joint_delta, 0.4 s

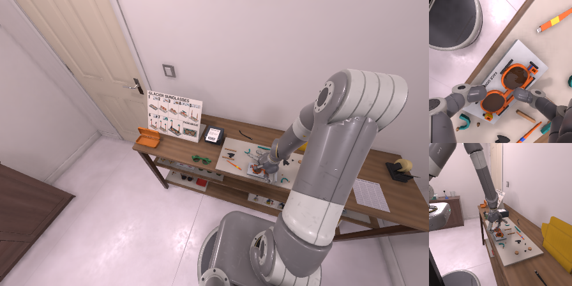R joints 0 33 1 130 10 15 -53, 480 22 58, 8 6 -99, 80 59 10, 42, tips 0 -34 158, 30 125 157, 0 31 160, -30 125 157. Torso joints 858. Base. Camera 11 180 869, 58 18 -80, 30 -96 0

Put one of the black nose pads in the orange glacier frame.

R675521564399371622265490t500505499i500499501m500496499r500498501 B500500500
